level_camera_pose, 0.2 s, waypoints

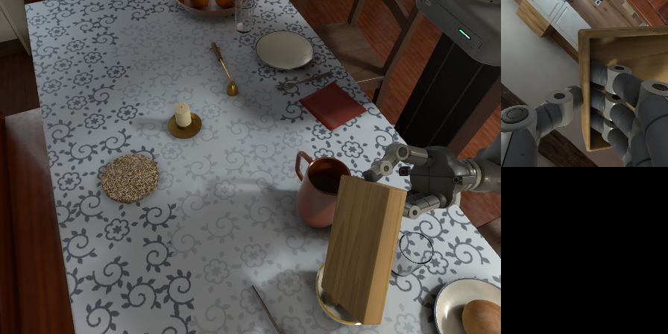R 225 545 340, -95 -20 -23, 6 62 -78, 0, tips 0 -12 176, 30 9 177, 0 11 178, -30 13 178. Camera 800, 1 83 56, 100 -2 0
R556636335405480477506562422000t500500500i500500500m500500500r500500500

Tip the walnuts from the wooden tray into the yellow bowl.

R559637334405475480499562422000t500519491i500494498m500488494r500481491
